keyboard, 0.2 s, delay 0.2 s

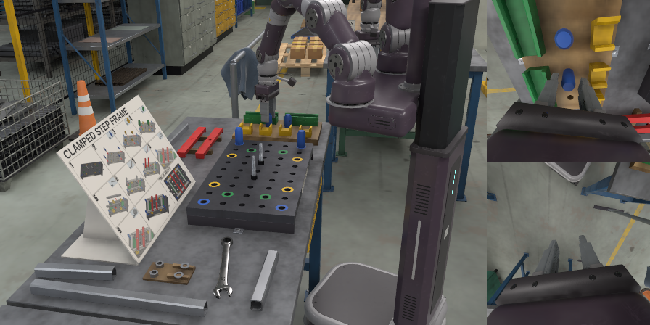R 455 464 1944, 0 100 0, -99 0 -13, 40. L 67 599 1755, 0 100 -1, -47 -1 -89, 40. Base. Camera 643, -1 40 91, 100 3 0

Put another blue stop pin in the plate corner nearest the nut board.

-
